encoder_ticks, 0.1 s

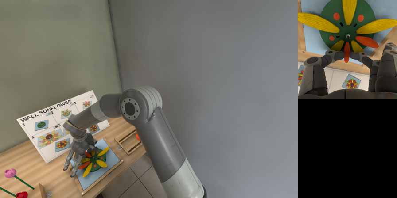R joints -24 41 32 94 -40 52 -93, 471 467 35, 5 13 -99, -82 57 4, 13, tips 0 -21 158, 30 114 166, 0 16 160, -30 112 167. Torso joints 687. Base. Camera 26 146 751, 80 -10 -60, -13 -99 0
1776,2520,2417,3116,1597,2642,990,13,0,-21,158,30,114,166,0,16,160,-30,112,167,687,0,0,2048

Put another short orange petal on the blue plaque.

1776,2520,2417,3116,1597,2642,989,14,0,-22,158,30,113,166,0,17,160,-30,112,167,687,0,0,2048
